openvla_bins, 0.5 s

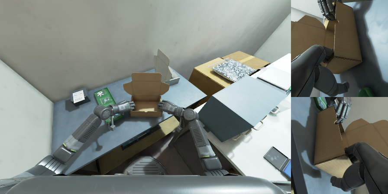R 127 90 732, -18 8 98, -89 -44 -13, 35, tips 15 22 125, 21 72 126, 4 72 125, -13 79 123, -29 69 109. L -132 91 728, 0 15 99, -94 34 -5, 53, tips 15 -16 124, 22 -81 126, 5 -87 127, -12 -93 121, -28 -78 109. Base. Head 0 50. Camera 663, 0 -64 -77

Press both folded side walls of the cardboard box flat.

125 125 130 133 130 88 82 128 127 128 128 128 127 128 128 128 128 126 126 128 133 127 137 125 134 140 156 149 111 128 132 128 128 123 128 128 121 128 128 123 130 129 123 128 128 128 128 128 128
